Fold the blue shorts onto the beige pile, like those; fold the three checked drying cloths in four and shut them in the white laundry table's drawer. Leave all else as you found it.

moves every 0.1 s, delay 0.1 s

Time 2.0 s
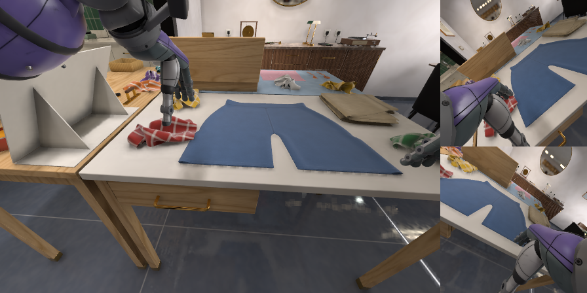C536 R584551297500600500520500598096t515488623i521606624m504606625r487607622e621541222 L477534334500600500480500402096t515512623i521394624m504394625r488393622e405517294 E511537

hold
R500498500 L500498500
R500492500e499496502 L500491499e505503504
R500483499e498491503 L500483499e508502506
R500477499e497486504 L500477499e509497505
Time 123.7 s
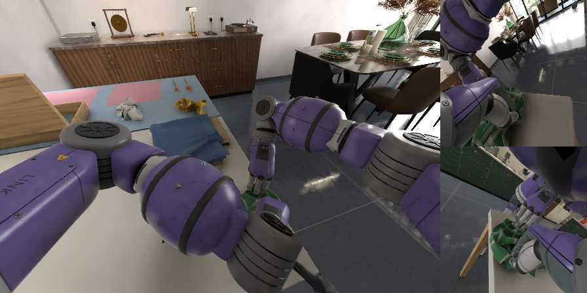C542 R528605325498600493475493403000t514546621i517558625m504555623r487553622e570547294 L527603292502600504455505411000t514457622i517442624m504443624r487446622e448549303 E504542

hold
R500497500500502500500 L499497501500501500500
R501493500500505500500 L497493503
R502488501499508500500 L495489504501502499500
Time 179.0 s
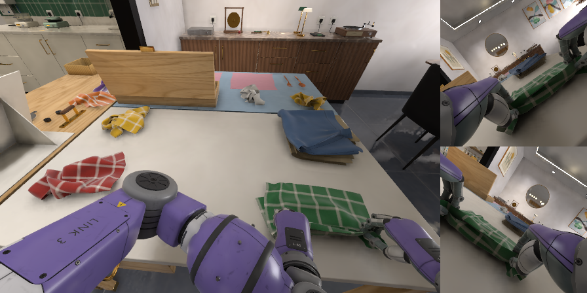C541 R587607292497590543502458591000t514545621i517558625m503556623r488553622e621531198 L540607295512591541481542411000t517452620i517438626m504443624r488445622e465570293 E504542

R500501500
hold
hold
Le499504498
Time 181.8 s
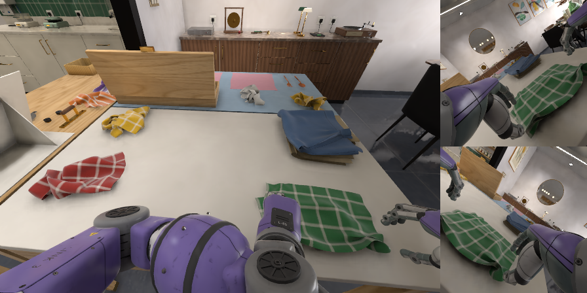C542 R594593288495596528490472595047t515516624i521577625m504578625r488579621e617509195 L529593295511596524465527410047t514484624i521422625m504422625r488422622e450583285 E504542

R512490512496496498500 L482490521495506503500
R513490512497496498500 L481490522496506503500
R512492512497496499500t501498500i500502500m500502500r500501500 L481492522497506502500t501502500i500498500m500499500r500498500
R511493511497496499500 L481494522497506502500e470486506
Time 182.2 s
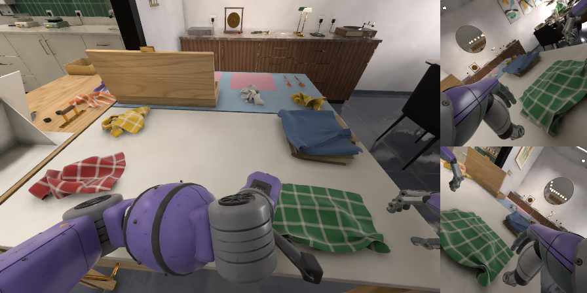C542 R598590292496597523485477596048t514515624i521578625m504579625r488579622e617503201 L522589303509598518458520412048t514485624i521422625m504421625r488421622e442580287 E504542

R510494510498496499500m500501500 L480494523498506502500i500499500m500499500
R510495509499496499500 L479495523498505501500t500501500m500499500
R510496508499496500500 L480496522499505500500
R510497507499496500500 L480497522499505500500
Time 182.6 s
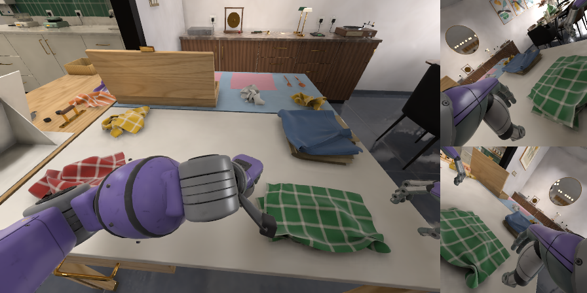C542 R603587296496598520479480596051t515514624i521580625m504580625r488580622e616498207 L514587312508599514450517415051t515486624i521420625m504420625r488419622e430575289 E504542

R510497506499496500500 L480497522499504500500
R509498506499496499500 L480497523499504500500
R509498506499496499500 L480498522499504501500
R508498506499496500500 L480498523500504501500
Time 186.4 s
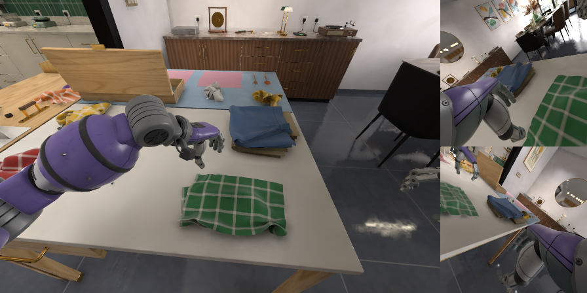C542 R612585302493598517465482592055t515512624i521581625m504582625r488582622e617499214 L491585338509599511438514423055t515488624i521418625m504418625r488418622e406564283 E504542

hold
hold
hold
hold
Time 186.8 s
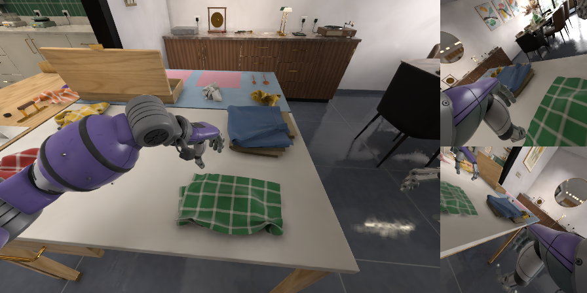C541 R612585302493598517465482592055t515512624i521581625m504582625r488582622e618499214 L491585338509599511438514423055t515488624i521418625m504418625r488418622e407564283 E504542

hold
E499501
E494512
E486527
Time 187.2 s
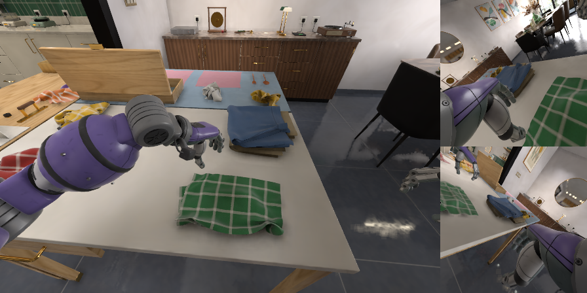C542 R611585302493598517464482592055t515512624i521581625m504582625r488582622e618498215 L491585338509599511438514422055t515488624i521418625m504418625r488418622e407564283 E504542

E482536
E485529
hold
hold
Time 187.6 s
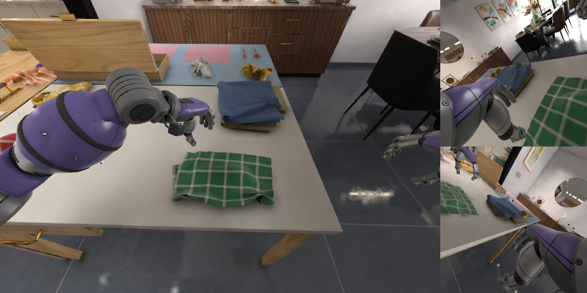C549 R607583311492598516459482589055t515512624i521581625m504582625r488582622e618496223 L484583339508599512443514419055t515488624i521418625m504418625r488418622e404562279 E500549

hold
hold
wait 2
R496500502500498500500 L499500500500502500500
R490500504500496500500 L497501501500505500500
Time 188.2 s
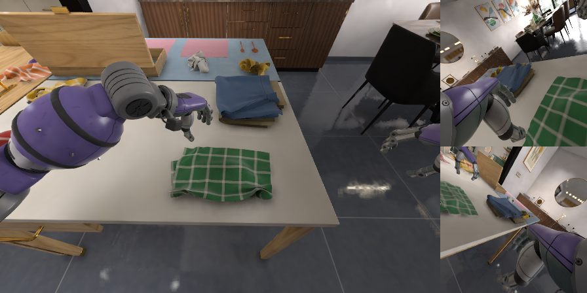C550 R606583312492598516458482589055t515512624i521581625m504582625r488582622e619496225 L484582339508599512444514419055t515488624i521418625m504418625r488418622e404562278 E500550

R484501506499493500500 L495502502499508501500
R479501508499490499500t500501500i500499500r500499500 L495503502499510501500t500499500r500501500
R473501511498488499500t500506500i500497500m500498500 L494504502498513501500t500495500i500503500m500502500
R468502513498486499500t500501500i500499500m500499500 L492505502498515501500t500498500i500501500
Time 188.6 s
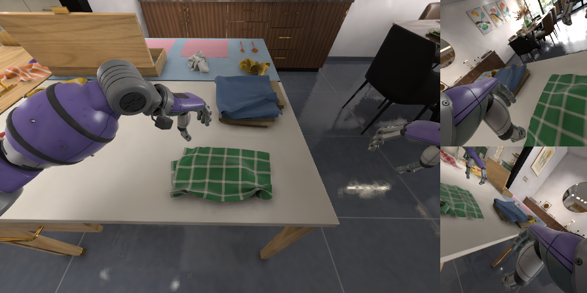C550 R599583314492599514448484584054t515512624i521581625m504582625r488582622e619496228 L482583339508599510434513426055t515488624i521418625m504418625r488418622e402560278 E500550

R466503514498485499500m500499500 L492505503499516501500t500496500i500503500r500501500
R465504513499485499500t500498500 L493506502499515501500t500501500i500500501
R465504514499485499500 L494507502498515502500i500500501
R463505514499485499500t500502500i500498500m500498500r500498500 L494508502498515502500t500501500i500501500r500502500
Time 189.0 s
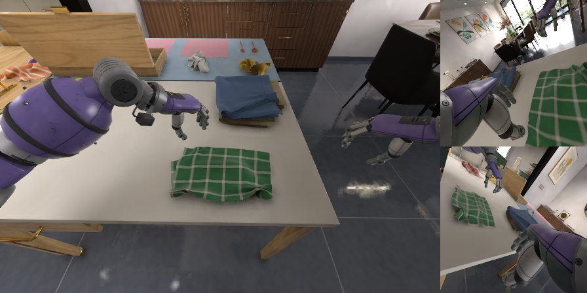C550 R585585320491599509431487571052t515513625i521580625m504581625r488581622e617497240 L479586340508600506419510442050t515485624i521420626m504420625r488419622e400559277 E500550

R463505514499485498500t500505500i500497500 L496508502499515502500t500495499i500503499m500502499
R462506513499485498500t500502500i500498500m500498500 L497508501499514502500t500499500i500502499m500502500
R462506512499486498500t500506500i500497500m500498500r500499500 L498508501499514502500t500496500i500502500
R462507512499487499500t500499500i500501500m500499500 L499509501499513502500t500502500i500499500
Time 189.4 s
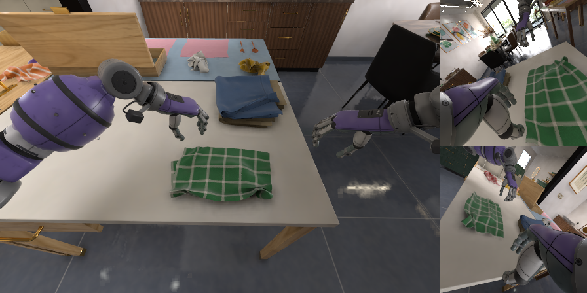C549 R569587325492600505417491555047t515516625i521578625m504579625r488579622e613497254 L477589340506600502408506460046t515483624i521423625m504422625r488421622e402558279 E500550

R462508512499487499500i500501500 L500509500500512502500t500501500
R463510512499487498500i500501500 L500509500500511502500
R463511511499487498500 L500510500499511502500
R462513511500487498500t500501500i500498500m500499500r500498500 L501511500499510502500t500499500i500502500m500502500r500502500
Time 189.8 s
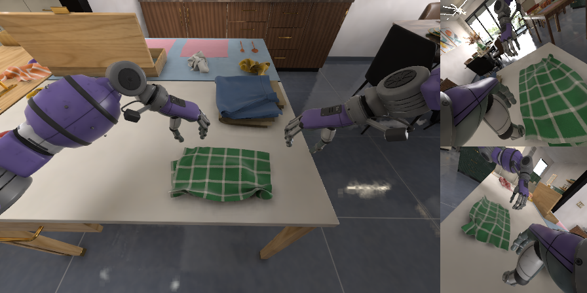C549 R552591330495600501407495536047t515516625i521578625m504578625r488579622e602498273 L477593340503600501402503479047t515484624i521422625m504422625r488421622e406559282 E500550

R464514510500488498500t500505500m500498500 L502511500500510501500t500496500m500501500
R465514509500489498500t500501500m500499500 L502510500500509501500t500499500m500501500
R467514508500490498500e479513524 L502510500500508501500t500495500i500502500m500501500
R472512507500492498500e484515519 L502509501500506502500t500501500i500500501
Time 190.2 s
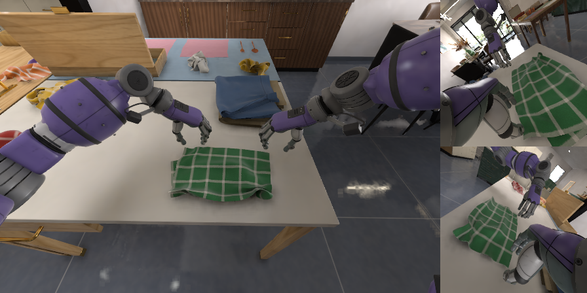C549 R539596334498600500402498522043t515518625i521577625m504576625r488577622e594501282 L477597340501600500400501491044t515482624i521424625m504423625r488423622e408560283 E500550

R480509505500494499500e489513513 L502507500500504501500i500500501
R486507504500496499500e492510509 L502505499500503501500i500499500
R492504502e495505505
hold
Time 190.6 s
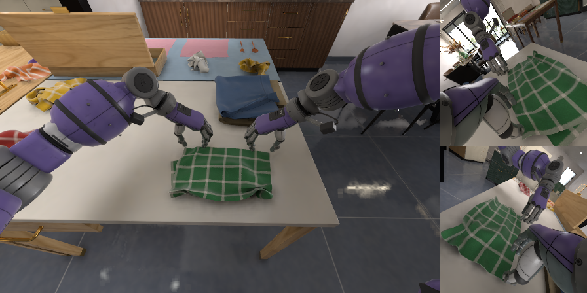C550 R531600336500600500401500514045t515517625i521576625m504577625r488577622e589506289 L478600340500600500400500497044t515483624i521424626m504424625r488423622e410561284 E500550

hold
hold
R502495499500501501500
R505489498e509495492
R508481496501503502500e516493486 L500500500
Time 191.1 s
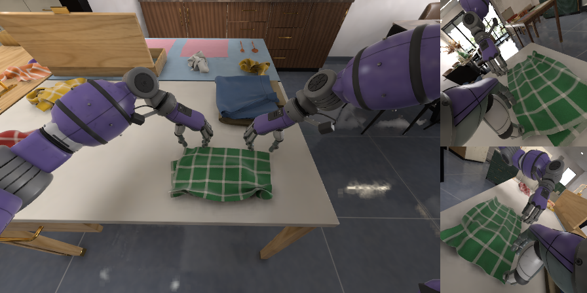C550 R531600336500600500401500515045t515517625i521576625m504577625r488577622e589506289 L478600340500600500400500497044t515483624i521423625m504424625r488423622e411561285 E500550

R511476495501504503500e519491482
R515471493501506504500e522489477
R519468491500507505500e524487472
R521467490501508506500
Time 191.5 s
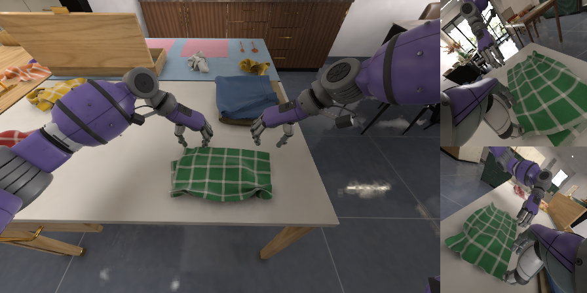C550 R535590334496600501402496520045t515517625i521576625m504577625r488577622e596502281 L478600340500600500400500497044t515483624i521423625m504424625r488423622e411561285 E500550

R523469489501509506500 L500500500
R525470488502510505500
R526473487502511505500
R524477487501510505500
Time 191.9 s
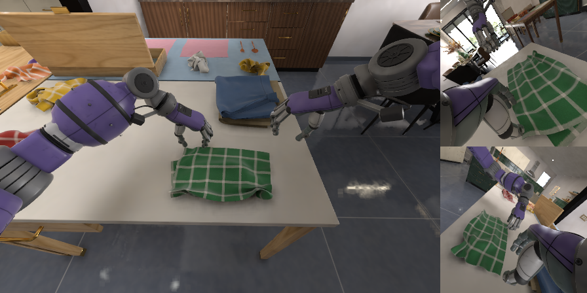C550 R544577329488599505406487532045t515517625i521576625m504577625r488577622e607497267 L478600340500600500400500497044t515483624i521423625m504424625r488423622e411561285 E500550

R522481488501509505500
R517487491501507503500
R511492494501505502500
R506496497
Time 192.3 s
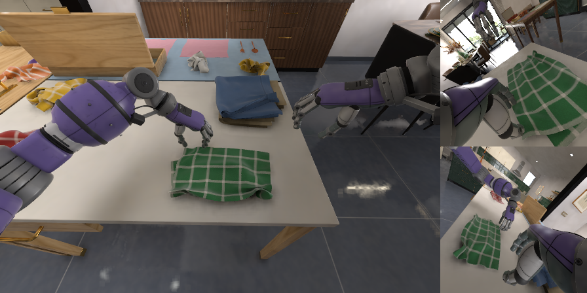C549 R553569325482598509412480544045t515517625i521576625m504577625r488577622e614497252 L478600340500600500400500497044t515483624i521423625m504424625r488423622e411561285 E500550

hold
hold
hold
hold
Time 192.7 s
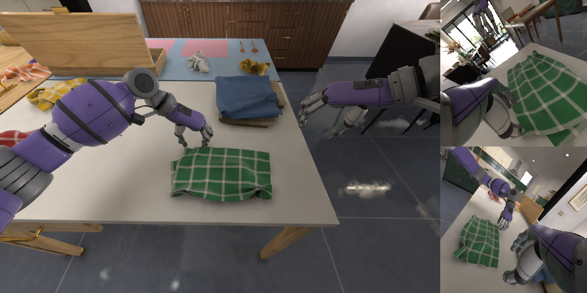C550 R554568324482598510414479546045t515517625i521576625m504577625r488577622e615497250 L478600340500600500400500497044t515483624i521423625m504424625r488423622e411561285 E500550

R501499501501500500500
R502498502503500501500
R503497503505500501500
R504496504507499501500e503502494
R505495505509499501500e503501492
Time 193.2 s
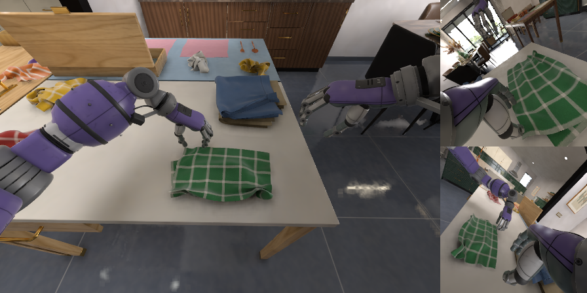C550 R555567325481597514414477545045t515517625i521576625m504577625r488577622e616499249 L478600340500600500400500497044t515483624i521423625m504424625r488423622e411561285 E500550

R507494507511499501500e505505490
R508493508514499501500e506507488
R510492509516500500500e506508487
R510492509517501499500e506509487
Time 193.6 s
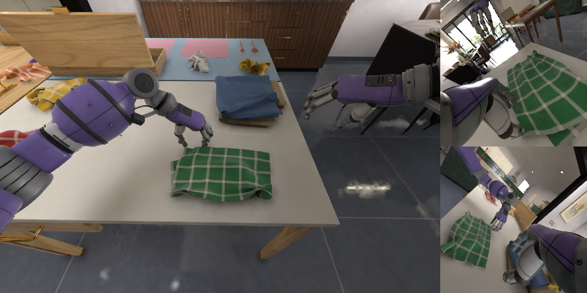C550 R558564328479593529413469539045t515517625i521576625m504577625r488577622e618500245 L478600340500600500400500497044t515483624i521423625m504424625r488423622e411561285 E500550

R511491511518501499500e507512487
R513491512519501498500e507514487
R514492512520502497500e507516487
R514493512521503495500e507518487
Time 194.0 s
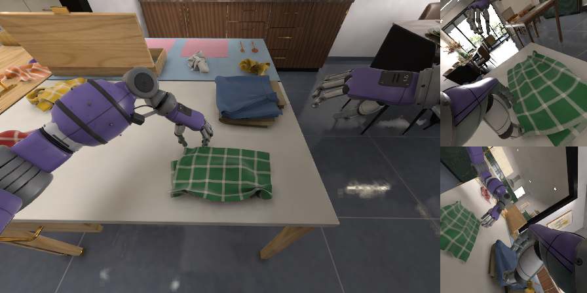C549 R562560333481584551413461531045t515517625i521576625m504577625r488577622e621505239 L478600340500600500400500497044t515483624i521423625m504424625r488423622e411561285 E500550

R514494512521504494500e506519489
R513495511520504492500e506523489
R512497511519505491500e505523491
R510499511518505489500e504525494
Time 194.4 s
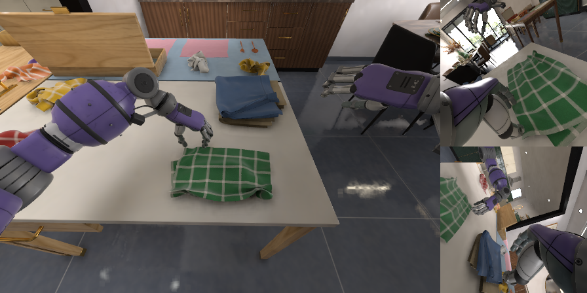C550 R569557340492563577411461523045t515517625i521576625m504577625r488577622e624516234 L478600340500600500400500497044t515483624i521423625m504424625r488423622e411561285 E500550

R508502510516505488500e503527496
R505503510515504487500e502529499
R501505509513503486500e501526502 Le500499500
R496508508511502484500e499524506
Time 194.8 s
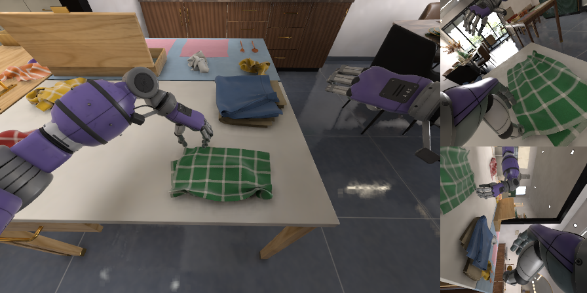C550 R572556344505547588407469521045t515517625i521576625m504577625r488577622e625524232 L478600340500600500400500497044t515483624i521423625m504424625r488423622e411561285 E500550

R491510507509500483500e498526508
R486511508506499483500
R481513509504498482500
R476518510500497483500e492530523
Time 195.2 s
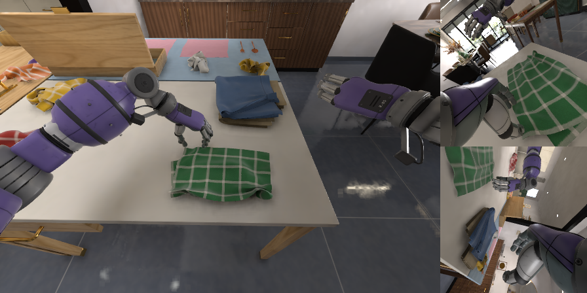C549 R570560348515533593403488520045t515517625i521576625m504577625r488577622e624534236 L478600341500600500400500497044t515483624i521423625m504424625r488423622e411561285 E500550

R474523512493497487500e489527530
R470529512484496492500e485526537
R464530508477494495500
R458528500472491497500
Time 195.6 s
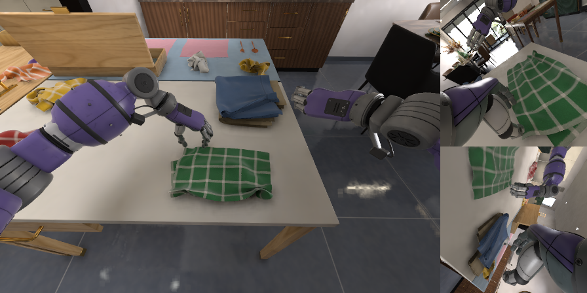C549 R559569352517538591401508515045t515517625i521576625m504577625r488577622e620546247 L478600340500600500400500497044t515483624i521423625m504424625r488423622e411560285 E500550

R454521492472488497500
R453514485472485497500e477499543
R457507480472486498500e478494539
R466501478470491501500e478492535
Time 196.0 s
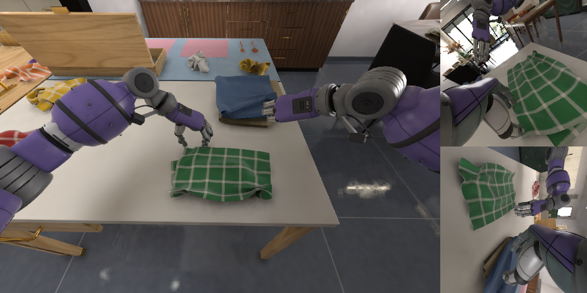C550 R541580349506570572401515494045t515517625i521576625m504577625r488577622e611550265 L478600340500600500400500497044t515483624i521423625m504424625r488423622e411560285 E500550

R479498480467502504500
R491495485468511505500
R499494490472516505500
R502494494478516504500
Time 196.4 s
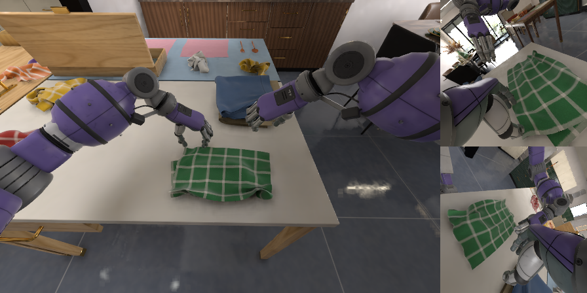C550 R531580339502594535401506488045t515517625i521576625m504577625r488577622e603547277 L478600340500600500400500497044t515483624i521423625m504424625r488423622e411560285 E500550

R503495496482514504500
R502496497486512503500
R502497498489509502500
R501498498492506501500
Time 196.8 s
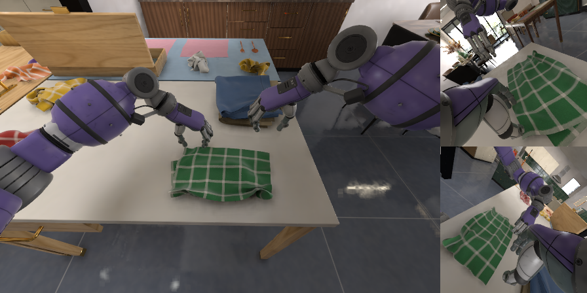C550 R531578336501600508400500508045t515517625i521576625m504577625r488577622e601546279 L478600340500600500400500497044t515483624i521423625m504424625r488423622e411560285 E500550

R501499499495504500500
hold
hold
R499502500
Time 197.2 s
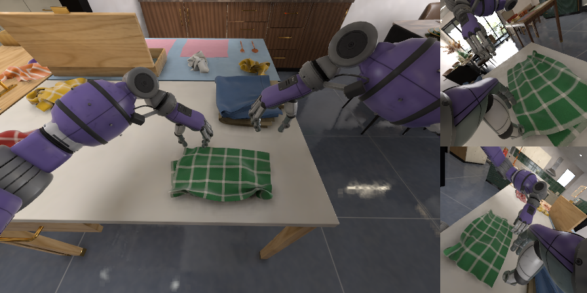C550 R532578335500600500401500514045t515517625i521576625m504577625r488577622e601546280 L478600340500600500400500497044t515483624i521423625m504424625r488423622e411560285 E500550

R498505501 L501500500
R497509501
R497512501 L502500501
R497514501 L502500501
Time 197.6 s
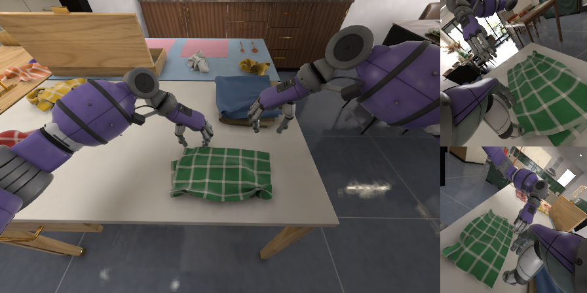C550 R531580336500600500401500514045t515517625i521576625m504577625r488577622e600547280 L478600340500600500400500497044t515483624i521423625m504424625r488423622e411561285 E500550

R497516501 L502501501
R496518501500500501500 L502501500
R496518501 L502502500
R497517501 L502502500
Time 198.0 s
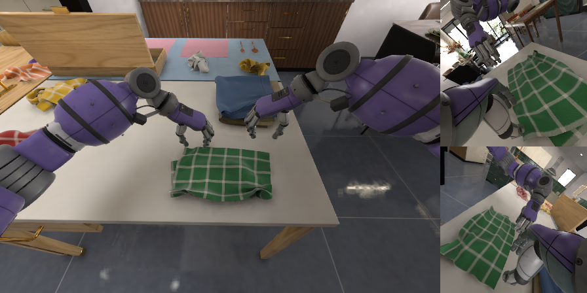C550 R529586336500600500401500514045t515517625i521576625m504577625r488577622e599550280 L479600341500600500400500497044t515483624i521423625m504424625r488423622e411561285 E500550

R497518501 L502502501
R497518500 L501502501
R498518500 L501503500
R499518501 L501503500
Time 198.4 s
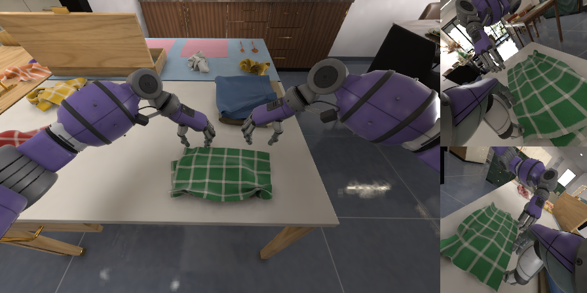C550 R528594336500600500401500514045t515517625i521576625m504577625r488577622e598554279 L480601341500600500400500497044t515483624i521423625m504424625r488423622e412561285 E500550

R499518501 L501503500
R499518500 L500505500
R499517500 L500507500
R500516499 L500509500
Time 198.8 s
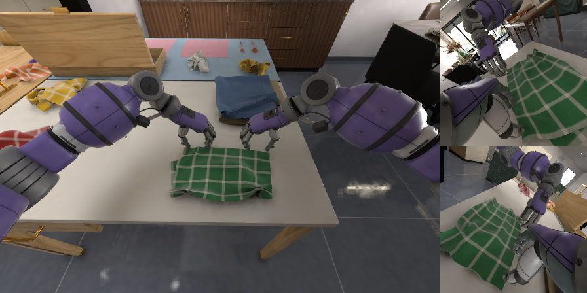C550 R528601337500600500401500514045t515517625i521576625m504577625r488577622e597556279 L480603341500600500400500497044t515483624i521423625m504424625r488423622e412562285 E500550

R500514500 L500511500
R500511500 L500510500
R500507500 L500507500
R500503500 L500504500
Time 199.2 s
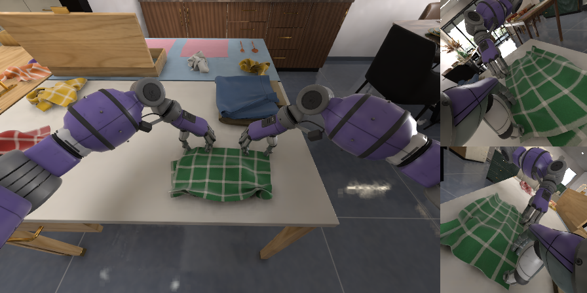C550 R528607336500600500401500514045t515517625i521576625m504577625r488577622e596559278 L480607341500600500400500497044t515483624i521423625m504424625r488423622e413563284 E500550

Rt500501500 Lm500499500
hold
hold
Ri500499500r500495500 Lt500499500r500505500
Rt501511498i500494499m500497499r500494500 Lt501489499i500506500m500502500r500506500
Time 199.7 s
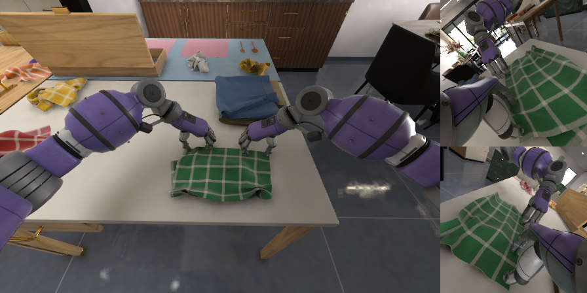C549 R527607337500600500401500514045t515517625i521576625m504576625r488577622e596559278 L480607341500600500400500497044t515483624i521424625m504424625r488423622e413564285 E500550

R501503500500500500500t501521496i499489498m500494499 Lt501480496i500511498m500505499
Rt502526493i499486497m500492498r500497500 Lt502474493i500515497m500508498r500503500
Rt502527491i499484496m500490498r500496500 Lt502474491i499518496m500510498r500504500
Rt501514496i500489498r500495500 Lt501486496i499513498m500508499r500505500
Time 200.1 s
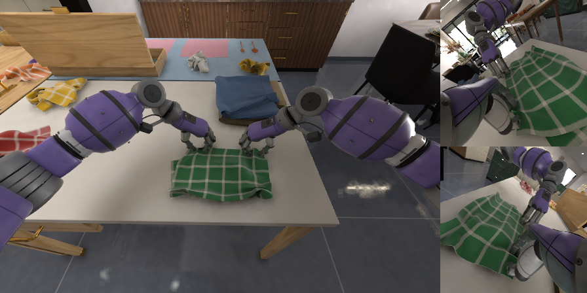C549 R527607336499600500401499514015t516538620i520564623m504572624r488571622e596559278 L480607341500600500400500497015t516462620i521434623m504430624r488429622e413564284 E500550

Rt500501501i500496500m500494500r500494500 Lt500499501i500504500r500506500
Rt499495504i500498501m500497501r500494500 Lt499506504m500503501r500506500
Rt499493503i500499501m500498501r500495500 Lt499508504i500500501r500506500
R500501500t499493503i500500501m500498501r500495500 Lt499507503r500503500
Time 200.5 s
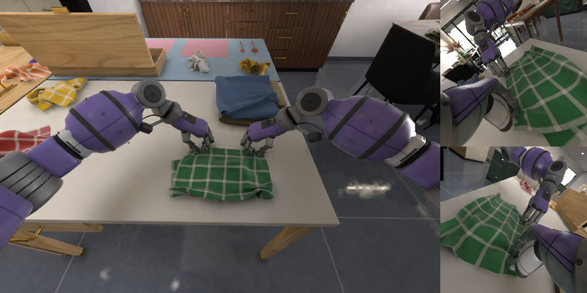C549 R528607337499600500401499514005t516542620i520560623m504565624r488564622e596559278 L480608341500600500400500497005t516458620i521440623m504435624r488436622e413564284 E500550

Rt499494502i501501501r500496500 Lt499508503i500497501m500500501r500499500
Rt499490503i501505502m500499501r500503500 Lt499508503i500495502m500498502r500499500
Ri501506502m500500501 Lt500502501i500498501m500499501r500502500
Ri501506502 Lt501495499i500501500m500501500
